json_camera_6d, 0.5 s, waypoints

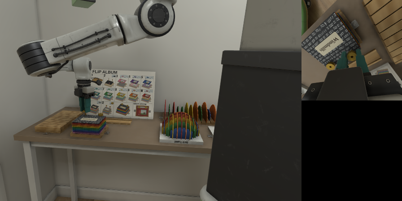R -337 45 951, -4 97 25, -87 -16 47, 24. Base. Camera 372, 4 -97 -25
{"arm": {"position": [-0.337, 0.045, 0.951], "rotation": [-0.494, 0.200, -0.846, -0.869, -0.156, 0.470], "gripper": 0.024}, "base": [0.000, 0.000, 0.000]}

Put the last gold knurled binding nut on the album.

{"arm": {"position": [-0.338, 0.053, 0.953], "rotation": [-0.506, 0.198, -0.839, -0.861, -0.161, 0.482], "gripper": 0.017}, "base": [-0.001, 0.000, 0.000]}
